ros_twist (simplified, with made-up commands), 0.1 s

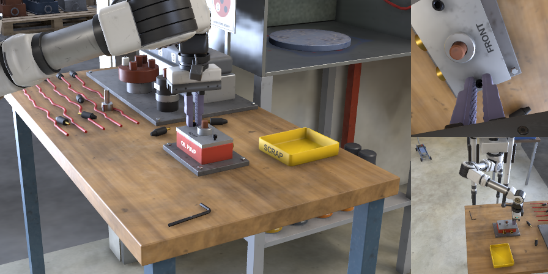R 708 74 72, 1 0 -100, -98 19 0, 9. Base. Camera 111 -1075 528, 45 82 -36, 88 -48 1

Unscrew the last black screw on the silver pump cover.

twist: {linear: {x: 0.000, y: 0.000, z: 0.000}, angular: {x: 0.00, y: 0.01, z: 0.95}}
gripper: {position: 0.000}
cmd_vel: {linear: {x: 0.000, y: 0.000}, angular: {z: 0.00}}
